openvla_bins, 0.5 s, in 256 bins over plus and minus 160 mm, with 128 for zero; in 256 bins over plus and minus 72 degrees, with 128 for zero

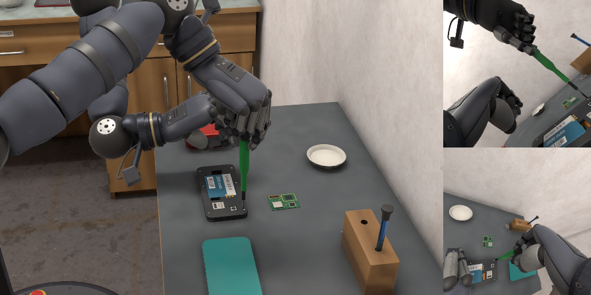R 33 -10 853, 2 85 53, 92 20 -35, 2, tips 16 35 124, 17 58 125, 6 45 63, -10 43 56, -22 42 50. L 36 -20 985, 85 30 43, -50 68 53, 0, tips 21 -44 80, 18 -48 125, 6 -43 74, -10 -40 67, -22 -39 60. Base. Camera 1489, -1 -83 -56

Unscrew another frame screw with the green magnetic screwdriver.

129 130 129 128 128 128 0 128 128 128 128 128 128 128 128 128 128 128 128 128 128 128 128 128 128 128 128 128 0 128 128 128 128 128 128 128 128 128 128 128 128 128 128 128 128 128 128
